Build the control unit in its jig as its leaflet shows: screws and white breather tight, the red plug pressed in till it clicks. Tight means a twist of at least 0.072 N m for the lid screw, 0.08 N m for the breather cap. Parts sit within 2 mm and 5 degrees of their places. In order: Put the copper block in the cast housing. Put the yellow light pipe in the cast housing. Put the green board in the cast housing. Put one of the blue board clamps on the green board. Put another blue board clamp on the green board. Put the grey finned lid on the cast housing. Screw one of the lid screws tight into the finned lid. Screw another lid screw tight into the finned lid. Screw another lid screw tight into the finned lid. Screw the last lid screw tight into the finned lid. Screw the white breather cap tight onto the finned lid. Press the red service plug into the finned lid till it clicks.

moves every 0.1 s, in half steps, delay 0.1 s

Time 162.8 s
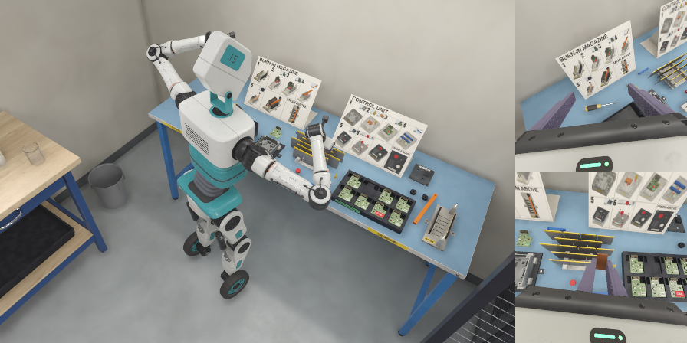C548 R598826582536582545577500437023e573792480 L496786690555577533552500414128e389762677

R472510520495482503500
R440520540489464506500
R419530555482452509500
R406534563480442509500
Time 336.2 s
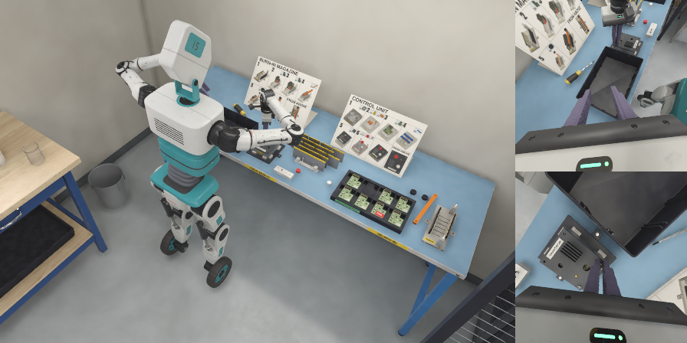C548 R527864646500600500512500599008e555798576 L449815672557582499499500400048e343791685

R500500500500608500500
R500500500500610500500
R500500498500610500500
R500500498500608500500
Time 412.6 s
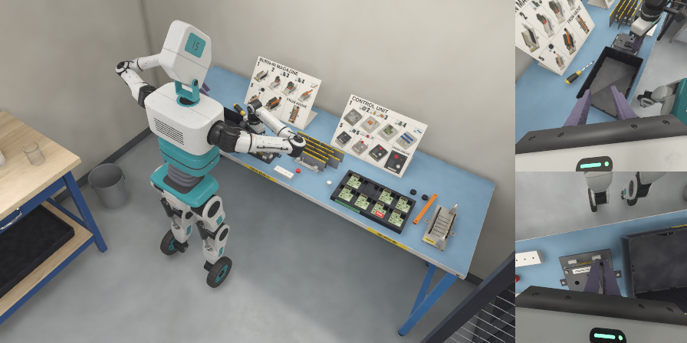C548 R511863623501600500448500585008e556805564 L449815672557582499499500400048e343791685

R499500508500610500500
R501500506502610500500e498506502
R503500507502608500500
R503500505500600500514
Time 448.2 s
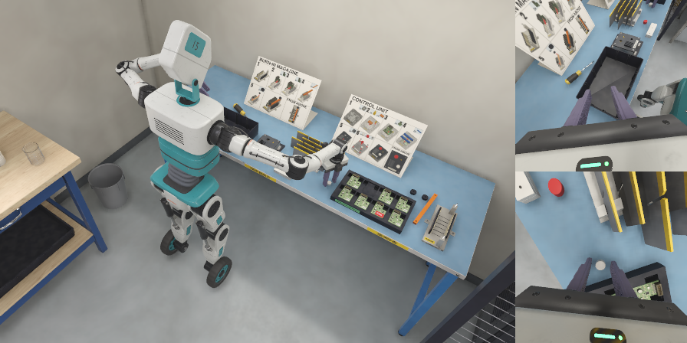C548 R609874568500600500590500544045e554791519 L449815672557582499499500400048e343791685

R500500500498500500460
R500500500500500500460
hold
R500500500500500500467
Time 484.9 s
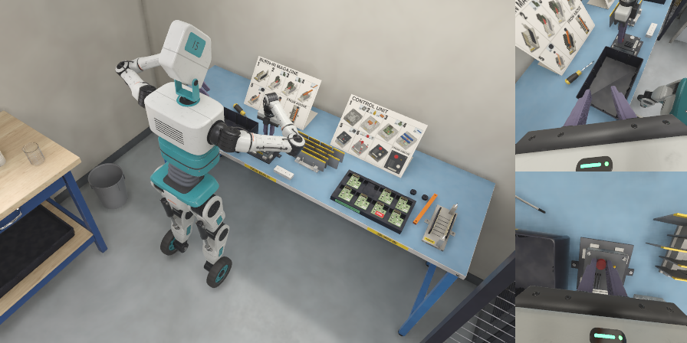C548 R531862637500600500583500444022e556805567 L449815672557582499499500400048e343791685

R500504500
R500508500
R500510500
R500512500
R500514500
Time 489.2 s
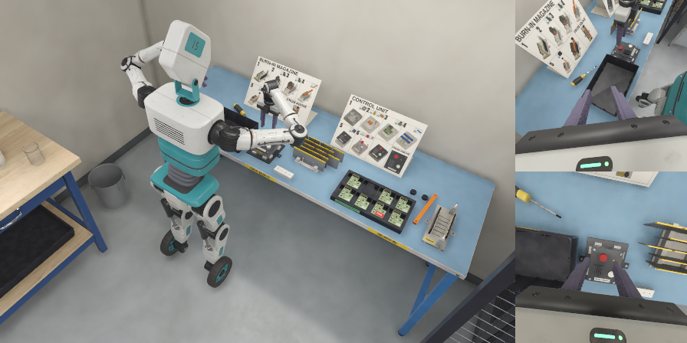C548 R530845640500600500584500446056e558794572 L447798673557582501502500400048e349786688

B500500536
B500500541
B500500547
B500500552
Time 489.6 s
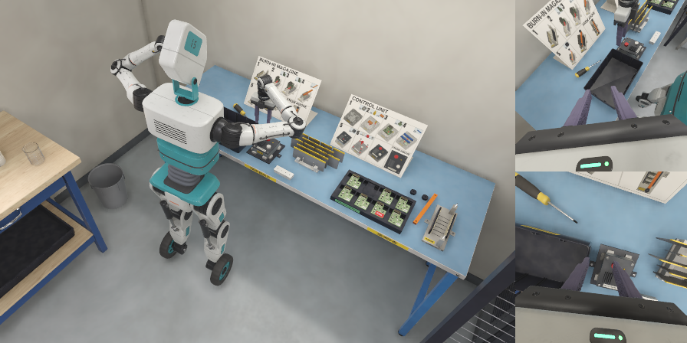C548 R522845651500600500590500456056e557794587 L436798674557582507513500401048e337786679

B500500557
B500500562
R500500502500498500500 B500500567
B500500570
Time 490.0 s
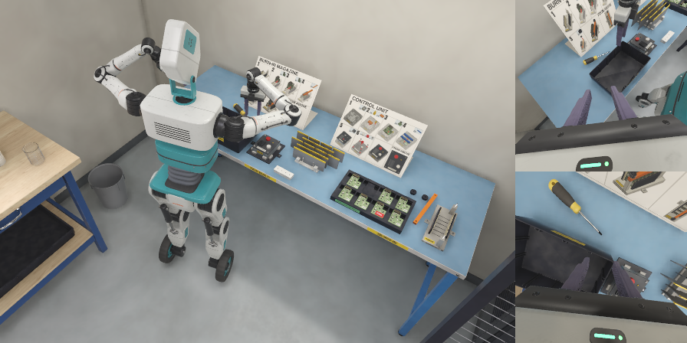C548 R507845666500600500596500472056e553794609 L418798674555582517530500405048e320786662

L498500500 B500500573
B500500576
B500500579
B500500581
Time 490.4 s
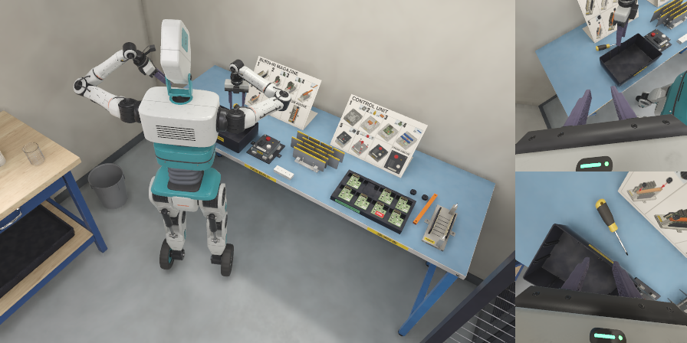C548 R484845682500600499600500495056e542794637 L396798670550582529550500414048e303786635

L500500500500498502500 B500500582
B500500582
L500500500500500500500 B500500583
L500500500 B500500583
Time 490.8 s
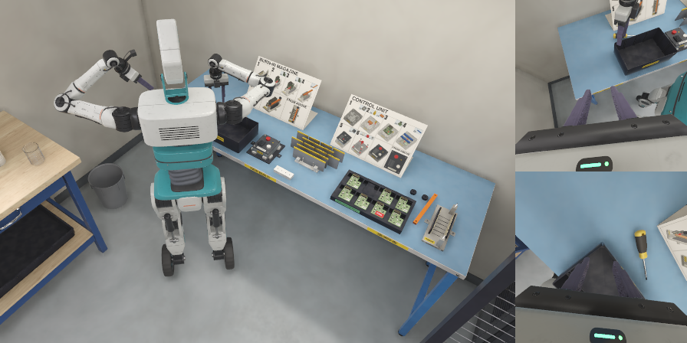C548 R455845693500600500598500520056e522794664 L373798659540582541571500430048e292786603

B500500582
B500500580
B500500578
B500500575
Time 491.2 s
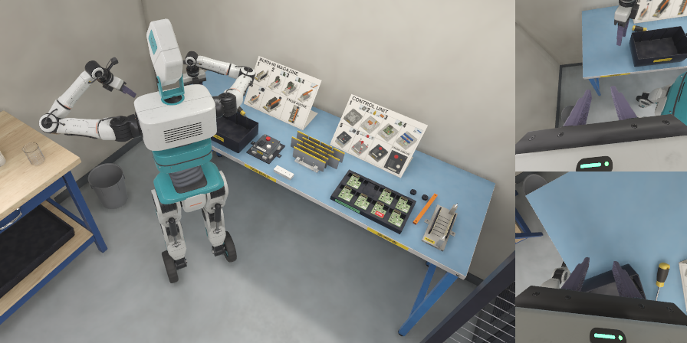C548 R425845697500600500590500545056e497794685 L353798643529582550587500450048e289786568

B500500572
B500500569
B500500566
B500500561
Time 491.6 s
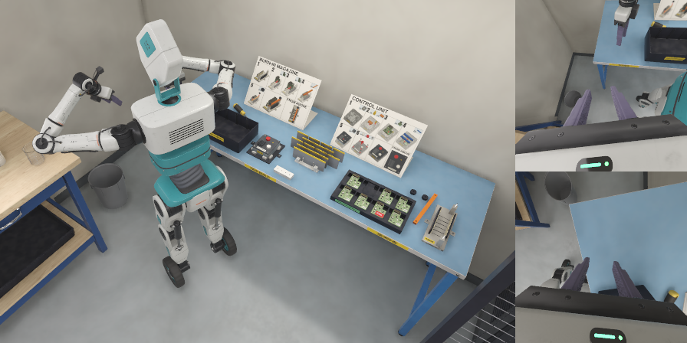C548 R397845693501600500577500563056e470794698 L340798625517582555596500471048e294786537

B500500556
B500500551
B500500546
R502500500 B500500540
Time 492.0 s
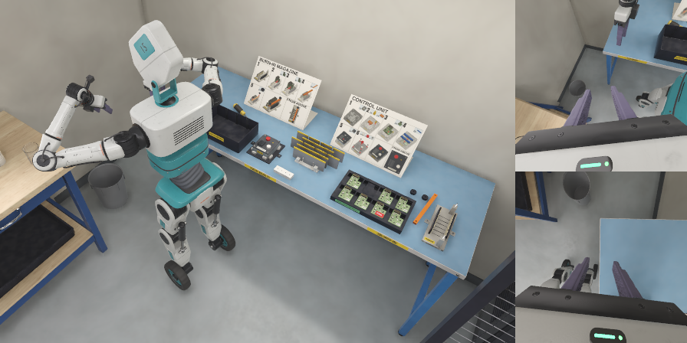C548 R375845685501600500563500577056e443794704 L332798607506582557599500490048e305786510

L502500502 B500500534
B500500527
B500500521
B500500515
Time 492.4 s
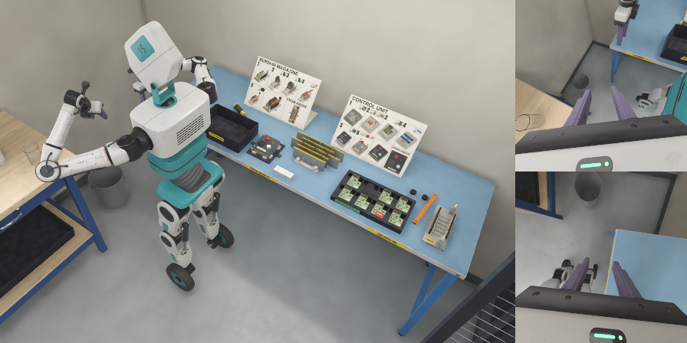C548 R365845680500600500556500583056e434794705 L330798598501582557600500499048e310786502

R502500500500502500500 B500500508
B502500502
B511500500
B524500500
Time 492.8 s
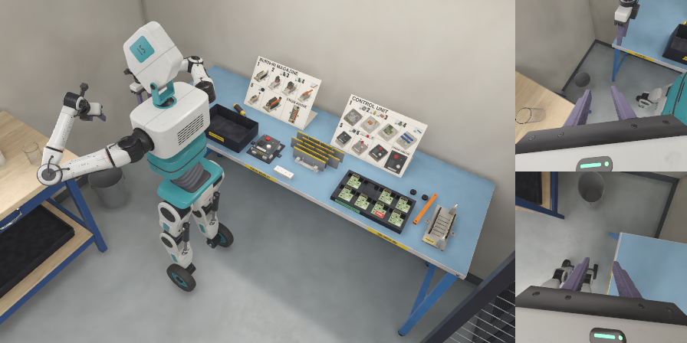C548 R362845678500600500554500584056e430794706 L329797596499582557600500502048e312786499

B537500500
B547500501
B555500501
L500500502500502500500 B559500501
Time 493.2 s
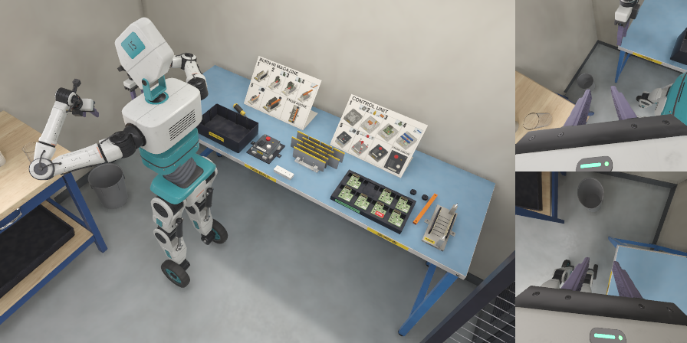C548 R350845687500600500554500584056e418794714 L317797604499582557600500502048e300786507

B561500500
B560500500
B557500500
B550500501
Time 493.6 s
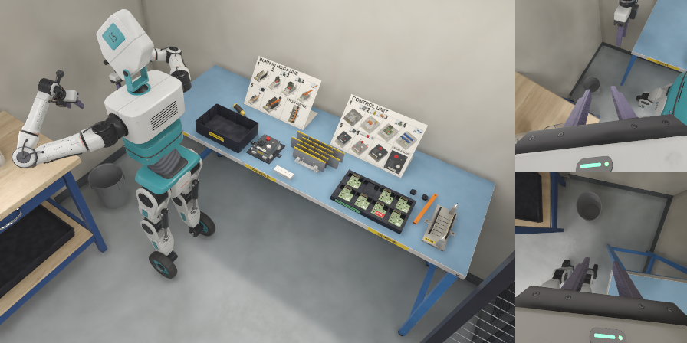C548 R325845704501600500554500584056e390794733 L292798621499582557600500501048e273786526

B540500501
B529500500
B517500500
hold
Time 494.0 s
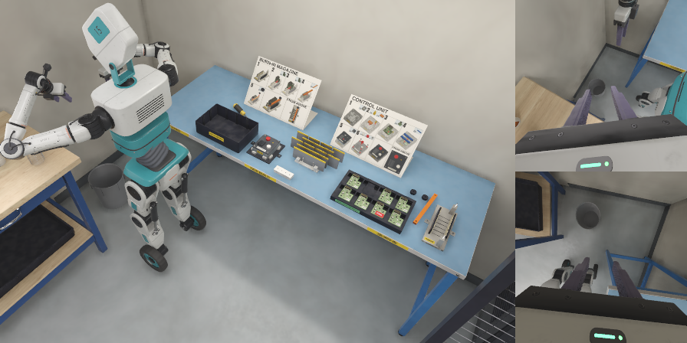C548 R312846713501600500554500584056e380794740 L279798630500582557600500501048e263786533

hold
hold
hold
L498502502
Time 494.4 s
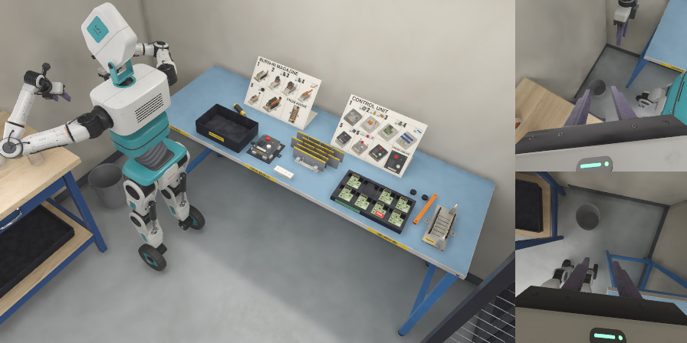C548 R311845713500600500554500584056e379794741 L278797630499582557600500501048e262786533

hold
hold
R525502519502516502500
R550504537505534507500
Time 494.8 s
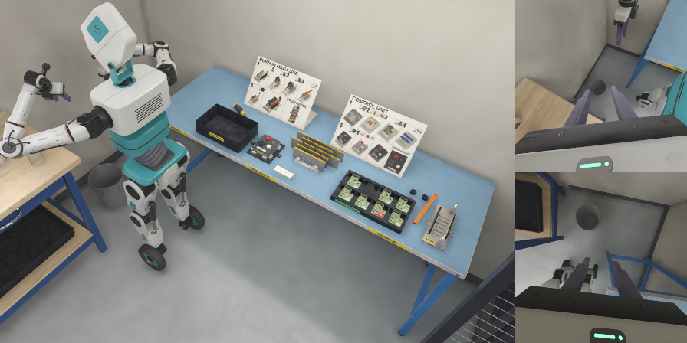C548 R311845713500600500554500584056e379794741 L278798631499582557600500501048e262786533

R572506553508546510500
R585506561510552510500
R590506564511556508500
R590508566511556506500
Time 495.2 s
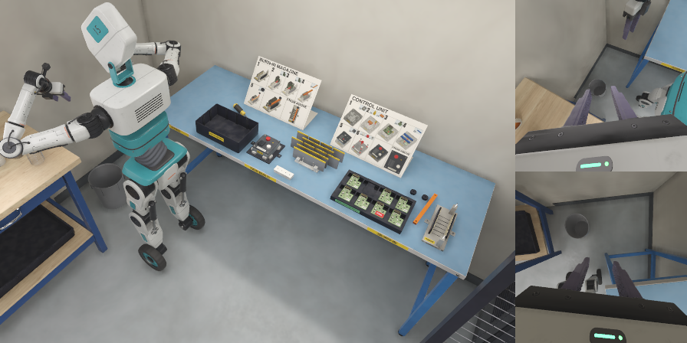C548 R326846724495600507578500562056e399793744 L278798631499582557600500501048e262786533

R592508565511556504500
R592506565513556504500
R595506563514556502500
R597506559514556500500
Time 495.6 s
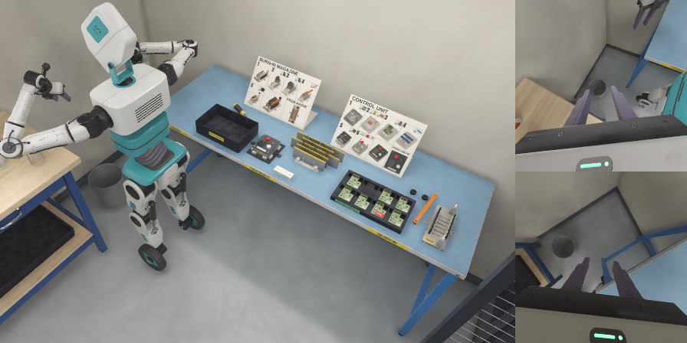C548 R349848740496598520598501518056e428788739 L278798631499582557600500501048e262786533

R602506554514558498500
R603506548513558496500
R606506543513556496500
R609506537513556494500
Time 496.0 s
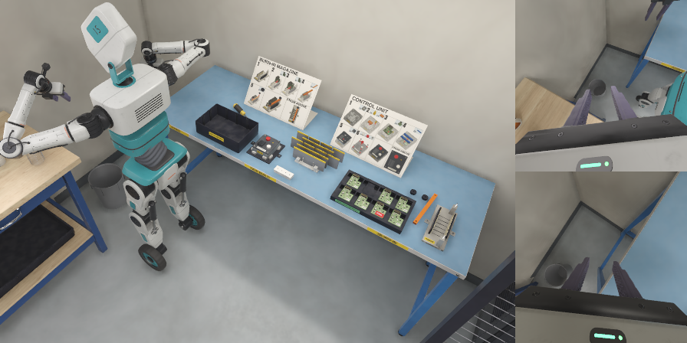C548 R371850752508595529596500473056e443781731 L278798631499582557600500501048e262786533

R613506528514556492500
R614506522512556490500e540480466
R616506512510556490500e536484466
R617506502510556490500
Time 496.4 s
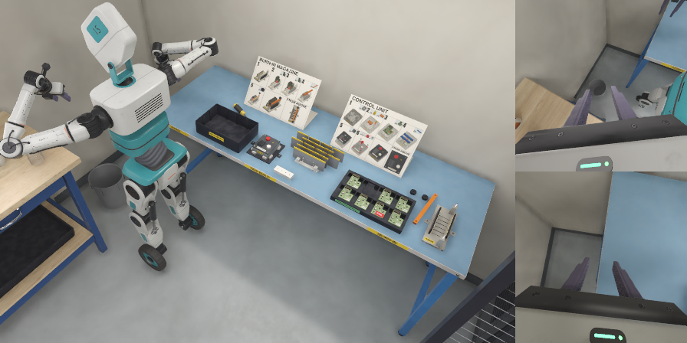C548 R393851757524592531580500440056e451777725 L278798631499582557600500501048e262786533

R617506490510556488500
R615506479508558487500
R613506469506558487500
R610506460505556485500e522484469
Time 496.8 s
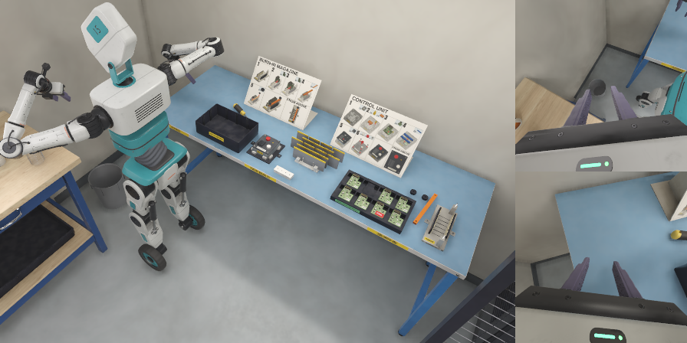C548 R419852755543587523546500411056e458771716 L278798631499582557600500501048e262786533

R606504451503556484500e520486469
R601504444500556486500e518484469
R600504438498556486500e518480467
R599506434498556486500e516478466
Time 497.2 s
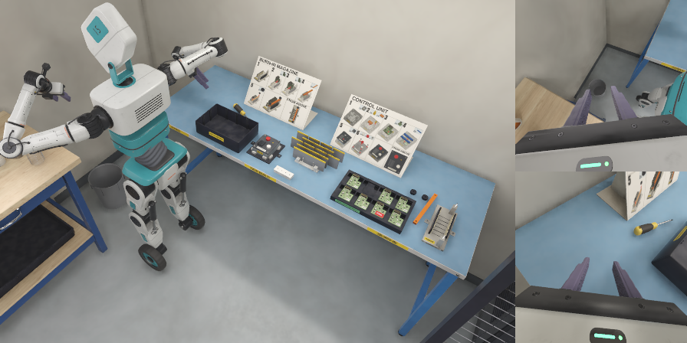C548 R446854743559581499499500400056e464766707 L278798631499582557600500501048e262786533

R595508433496558485500e513484472
R593508433496558485500e510490475
R591510434494556487500e510492477
R589512434492554488500e507496483
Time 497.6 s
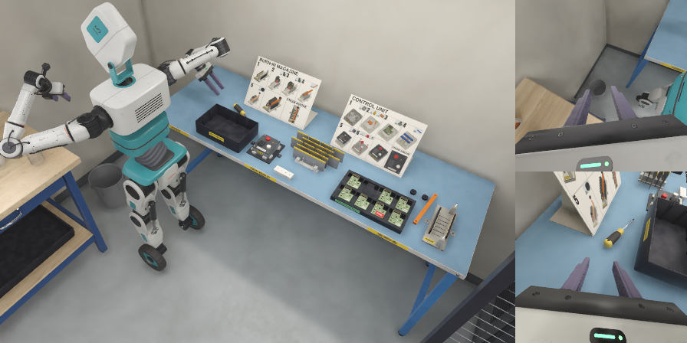C548 R465855730561574474461500408056e466764702 L278798631499582557600500501048e262786533

R582518439492554488500e506504491
R571524443492550490500
R552528458493540493500
R535526474495528495500
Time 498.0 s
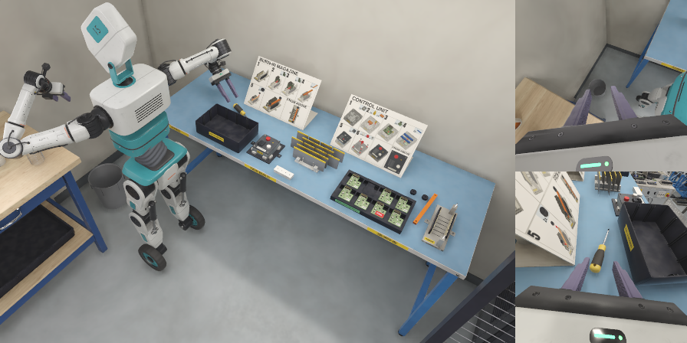C548 R483859716550567445427499432056e467764700 L278798631499582557600500501048e262786533

R517514487498514498500
R505504497500502498500
hold
hold
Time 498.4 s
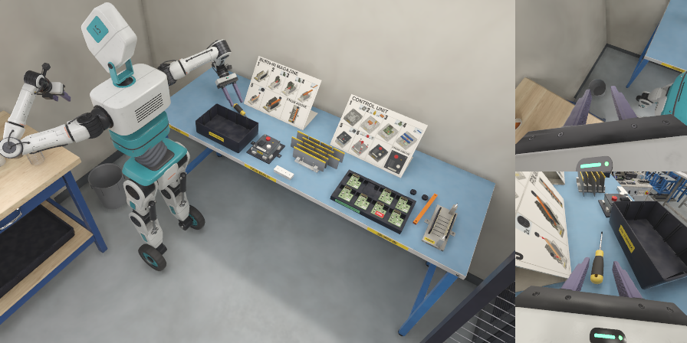C548 R488863712544564437418500443056e467766702 L278798631499582557600500501048e262786533

R506506499
R511512496
R509514495
R506514499
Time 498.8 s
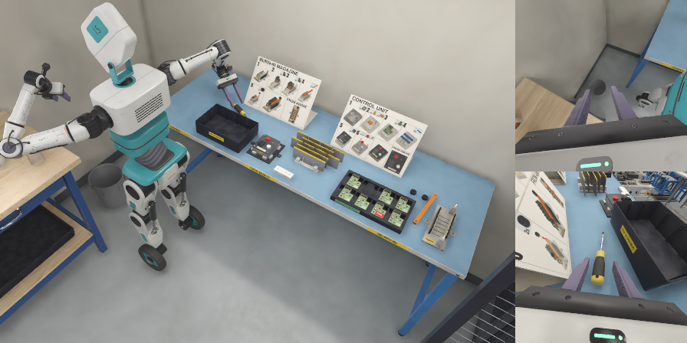C548 R489864712545564438419500442056e467767702 L278798631499582557600500501048e262786533

R502514500
R500516500
R500516500e502512502
R500516500
